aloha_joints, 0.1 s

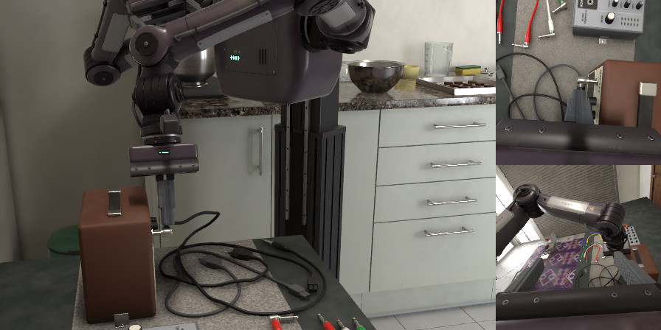R joints 48 49 -13 144 -62 4 -63, 367 1 451, 31 91 -27, 89 -38 -25, 110. L joints 110 23 -125 86 -73 1 24, 580 215 149, 21 29 -93, 81 -59 0, 0. Torso joints 702. Camera 1161 915 505, -71 -64 -28, -67 74 0
[1.918, 0.405, -2.186, 1.498, -1.276, 0.015, 0.418, 0.00, 0.832, 0.855, -0.234, 2.514, -1.078, 0.066, -1.092, 1.00, 0.702]

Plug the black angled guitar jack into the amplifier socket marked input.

[1.896, 0.401, -2.192, 1.490, -1.260, -0.001, 0.421, 0.00, 0.832, 0.855, -0.234, 2.515, -1.078, 0.066, -1.092, 1.00, 0.702]
